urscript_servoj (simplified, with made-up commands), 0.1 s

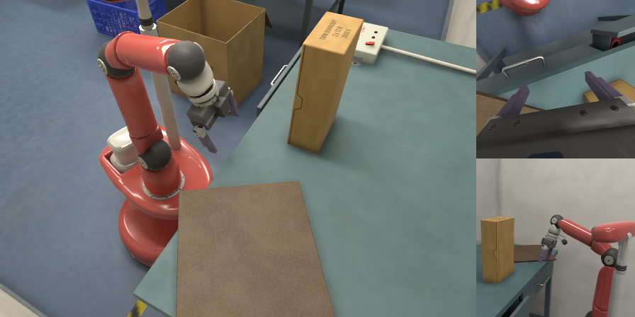R joints -4 -12 -3 85 15 98 -10, 374 61 917, 15 26 -95, -27 94 22, 110. Torso joints 179. Camera 813 -322 1499, -46 45 -77, 71 70 -1
servoj([-0.0687, -0.2058, -0.0482, 1.4807, 0.2573, 1.7024, -0.1810])
rq_move(0)
set_torso([0.179])

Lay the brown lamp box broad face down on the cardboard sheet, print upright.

servoj([-0.0788, -0.1925, -0.1015, 1.4785, 0.3759, 1.6567, -0.3080])
